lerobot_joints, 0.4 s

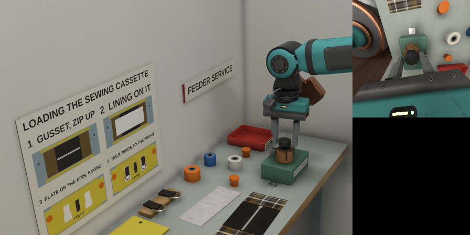R joints -8 -8 109 0 79 80, 570 68 112, 1 0 -100, 95 30 1, 42. Camera -63 1067 661, 67 -64 -37, -71 -70 -7
{"j1.pos": -7.6, "j2.pos": -7.9, "j3.pos": 108.7, "j4.pos": -0.1, "j5.pos": 78.6, "j6.pos": 80.2, "grip.pos": 38}

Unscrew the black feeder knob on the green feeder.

{"j1.pos": -7.9, "j2.pos": -7.8, "j3.pos": 108.6, "j4.pos": -0.6, "j5.pos": 78.9, "j6.pos": 141.5, "grip.pos": 38}
